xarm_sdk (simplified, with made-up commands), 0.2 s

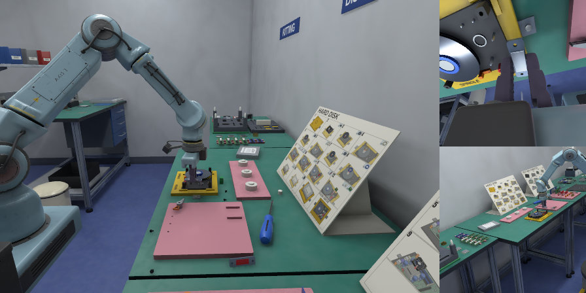R 278 -436 886, -1 1 -100, -99 12 1, 16. Base. Camera -508 -496 1219, 96 -3 -29, -3 -100 0
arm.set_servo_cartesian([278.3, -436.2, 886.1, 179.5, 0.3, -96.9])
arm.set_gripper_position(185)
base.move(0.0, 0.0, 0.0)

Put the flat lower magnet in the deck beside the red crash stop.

arm.set_servo_cartesian([300.5, -434.1, 878.0, 179.9, 0.5, -90.7])
arm.set_gripper_position(0)
